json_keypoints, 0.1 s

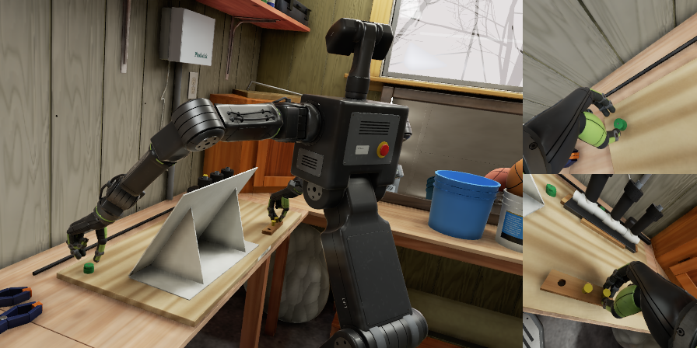R 360 -46 49, 0 -1 -100, 92 38 -1, 9, tips 15 34 124, 23 63 125, 6 53 124, -10 41 61, -21 40 55. L 226 670 66, 0 0 -100, -76 -65 0, 32, tips 14 -23 124, 23 -70 126, 6 -70 125, -10 -40 66, -21 -39 60. Base. Camera -830 901 584, 79 -56 -24, -55 -83 12
{"right": {"points": [360.7, -44.9, 168.6, 347.0, -51.4, 48.7, 373.9, -40.3, 48.6], "thumb": [15.1, 34.0, 123.6], "index": [23.5, 63.2, 125.3], "middle": [6.2, 53.0, 124.2], "ring": [-10.2, 40.8, 61.0], "little": [-21.4, 40.4, 55.2]}, "left": {"points": [226.2, 670.2, 185.6, 206.4, 653.3, 65.6, 245.9, 687.0, 65.6], "thumb": [14.4, -23.5, 124.2], "index": [23.5, -70.5, 125.5], "middle": [6.0, -70.3, 125.2], "ring": [-9.8, -40.3, 66.1], "little": [-21.1, -38.8, 59.6]}, "base": [0.0, 0.0, 0.000]}

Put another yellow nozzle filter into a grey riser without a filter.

{"right": {"points": [375.1, -38.6, 198.2, 362.7, -44.6, 78.3, 387.2, -34.4, 78.2], "thumb": [15.0, 35.0, 123.3], "index": [23.5, 61.7, 124.4], "middle": [6.3, 52.5, 124.2], "ring": [-10.5, 41.0, 60.8], "little": [-20.7, 39.5, 55.8]}, "left": {"points": [226.4, 670.1, 185.8, 206.5, 653.1, 65.8, 246.1, 686.9, 65.7], "thumb": [14.6, -23.4, 124.2], "index": [23.5, -70.6, 125.6], "middle": [6.0, -70.5, 125.3], "ring": [-9.9, -39.6, 65.6], "little": [-20.4, -38.8, 59.5]}, "base": [0.0, -0.1, 0.000]}
